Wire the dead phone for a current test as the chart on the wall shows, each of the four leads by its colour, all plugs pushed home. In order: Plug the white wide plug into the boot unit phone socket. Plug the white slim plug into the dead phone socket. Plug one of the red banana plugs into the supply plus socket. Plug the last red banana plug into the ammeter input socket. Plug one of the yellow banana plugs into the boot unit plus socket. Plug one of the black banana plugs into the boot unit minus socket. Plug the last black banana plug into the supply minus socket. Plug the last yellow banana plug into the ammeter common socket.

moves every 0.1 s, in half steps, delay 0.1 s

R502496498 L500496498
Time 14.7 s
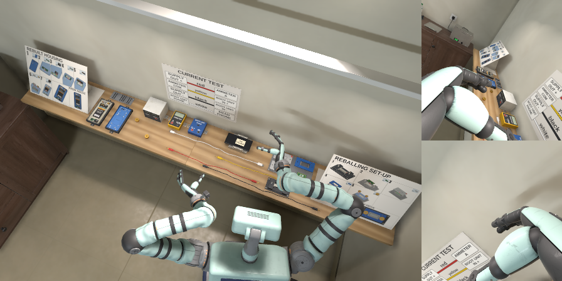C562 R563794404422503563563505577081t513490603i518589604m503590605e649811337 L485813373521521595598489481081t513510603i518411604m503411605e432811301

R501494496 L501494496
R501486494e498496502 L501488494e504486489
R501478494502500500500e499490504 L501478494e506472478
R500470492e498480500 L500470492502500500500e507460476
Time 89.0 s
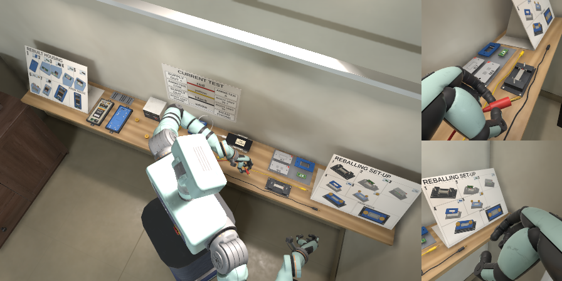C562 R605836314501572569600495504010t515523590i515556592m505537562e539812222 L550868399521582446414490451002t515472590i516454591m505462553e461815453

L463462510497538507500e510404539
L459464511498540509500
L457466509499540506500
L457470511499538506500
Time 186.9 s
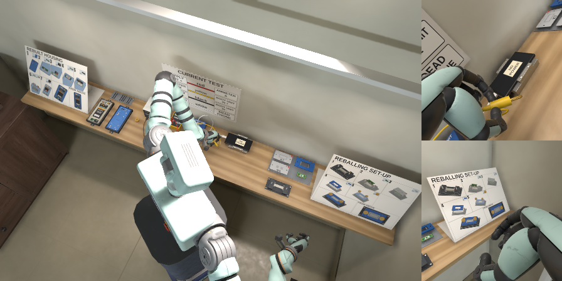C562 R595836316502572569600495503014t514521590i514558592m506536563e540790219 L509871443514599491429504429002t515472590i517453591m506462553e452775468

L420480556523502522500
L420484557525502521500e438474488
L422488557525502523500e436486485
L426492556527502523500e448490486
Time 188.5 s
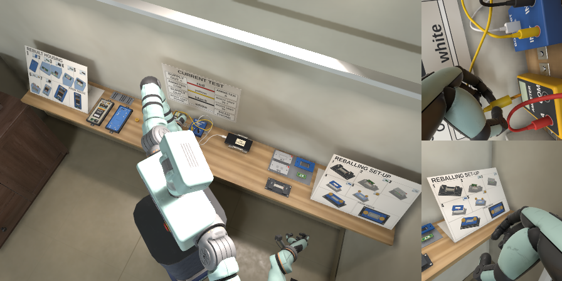C562 R595836316502572569600495503014t514521590i514558592m506536563e540790220 L457878484452559565423507436002t516472590i516453591m506462553e440788465

L495526505t500490495i501509495
L498516502t500492497i501507497
Lt499495498i500505498
Li501504498
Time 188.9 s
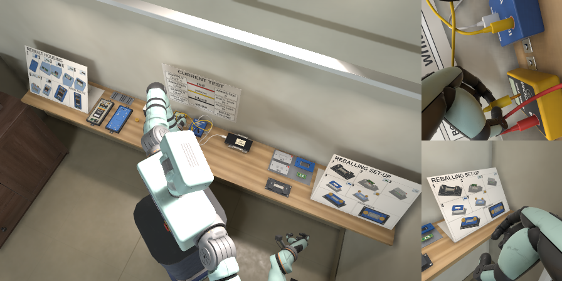C562 R595836316502572569600495503014t514521590i514558592m506536563e540790220 L456883485450554568423508437002t516472590i516453591m506462553e442793465

hold
Li501505498
hold
L498500500
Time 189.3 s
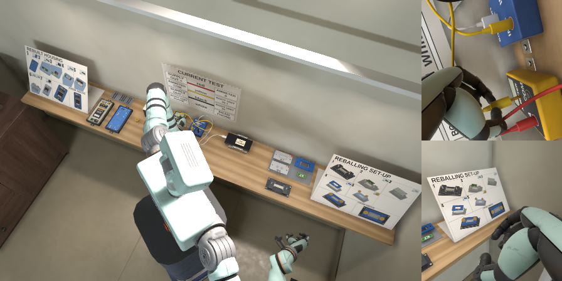C562 R595836316502572569600495503014t514521590i514558592m506536563e540790220 L456883485450554568423508437002t515472590i516453592m506462553e442793465

L496504499
L495508495
L497508496
L500508500
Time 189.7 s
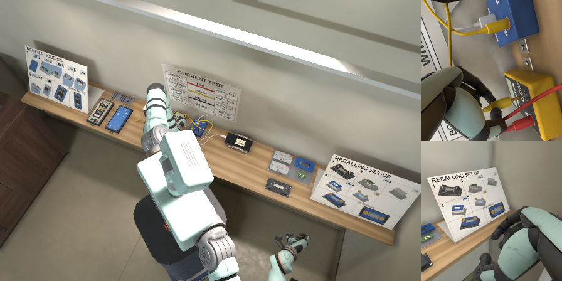C562 R595836316502572569600495503014t514521590i514558592m506536563e540790220 L456885485450554568423508437002t515472590i516453592m506462553e442794464

L500508500
L500506498
hold
Lt501494498i501506497
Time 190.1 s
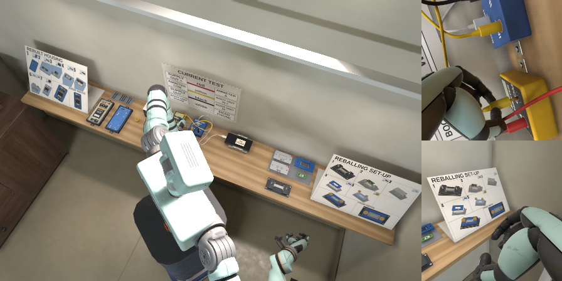C562 R595836316502572569600495503014t514521590i514558592m506536563e540790220 L456887484450554568423508437002t514472590i516453592m506462553e443796464

Lt501493497i501507496
Lt501492497i501508496
Lt502489495i502511494m500500501
Lt503482490i504516489
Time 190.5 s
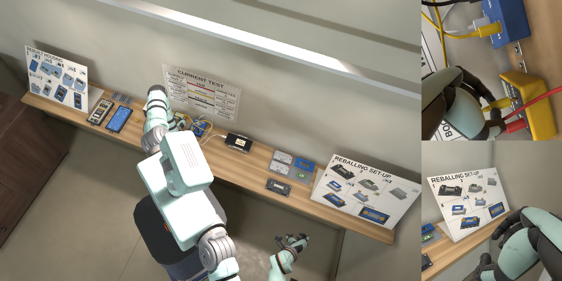C562 R595836316502572569600495503014t514521590i514558592m506536563e540790220 L456887484450554568423508437002t514472590i515453592m506462553e443796464

Lt504478486i505520484
L498500500
L498502500t504480488i504518487m500500499
L498506498t504482490i504517489
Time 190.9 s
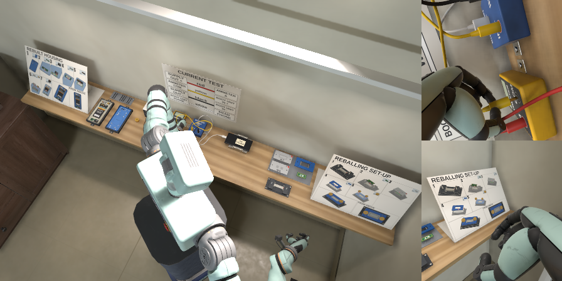C562 R595836316502572569600495503014t514521590i514558592m506536563e540790220 L456887484450554568423508437001t514471590i516453592m506462554e442796464

L498510498t504480488i504518487
L498512500t504478486i505520485
L498512498i505521484
L496514499
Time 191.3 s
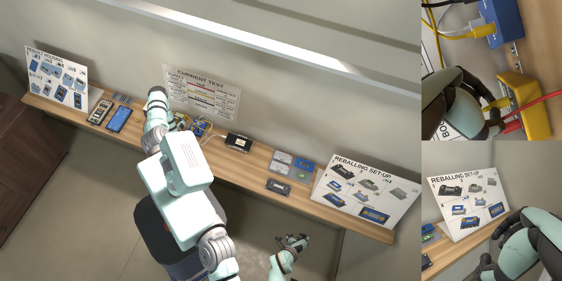C562 R595836316502572569600495503014t514521590i514558592m506536563e540790220 L456889484450554568423508437001t513471590i515453592m506462553e443798464

L496516499
L496518501
L496514501
L496512501498500502500
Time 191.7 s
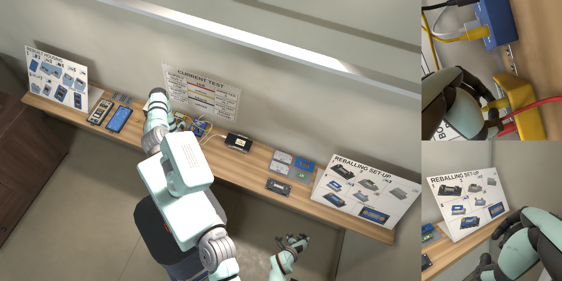C562 R595836315502572569600495503014t514521590i514558592m506536563e540790220 L456891484450554568423508437000t511470590i515453592m506462553e443799463

hold
hold
L498502500t507480488i505520485
L498496500500500500500t505491499i502509496m500501503
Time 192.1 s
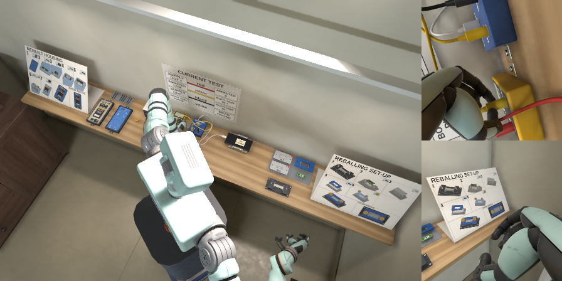C562 R595836315502572569600495503014t514521590i514558592m506536563e540790220 L456891484450554568423508436000t510470590i515453592m506462553e443800463

L500496500t502513508i498486506m500500505
Lt500525508i497474506m500502507
L500498500t501526506i496469505m500501507
L502494498i498479502m500500505
